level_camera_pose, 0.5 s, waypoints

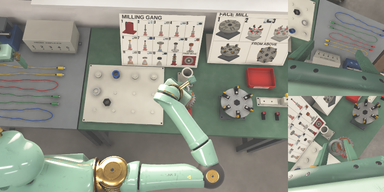R 156 996 391, 43 78 45, 71 1 -70, 40. L -530 886 444, 0 100 0, -100 0 -5, 110. Base. Camera 1301, -1 94 34, 100 1 0
R539749348543578545571501430040 L367722361500600500400500495110 B500500500

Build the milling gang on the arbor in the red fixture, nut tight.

R545750347545578543568501426030
